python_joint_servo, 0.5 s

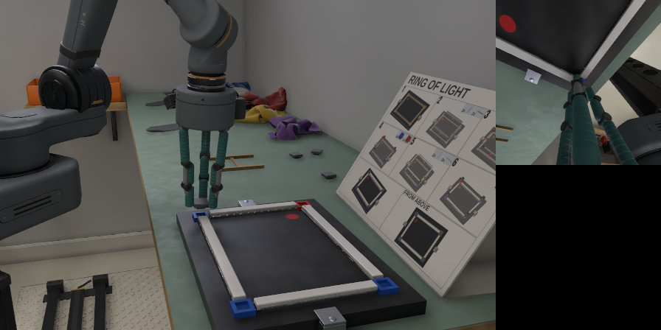R joints 1 83 15 122 -14 56 -40, 246 -272 63, 1 8 -100, -87 -49 -5, 32. Torso joints 718. Base. Camera -425 -749 381, 83 47 -30, 50 -87 0
arm.servo_j([0.025, 1.456, 0.260, 2.126, -0.238, 0.975, -0.702])
arm.gripper.move(0.032)
torso.move(0.718)
base.move(0.000, 0.000, 0.000)

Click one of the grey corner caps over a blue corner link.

arm.servo_j([0.022, 1.462, 0.277, 2.134, -0.230, 0.945, -0.689])
arm.gripper.move(0.024)
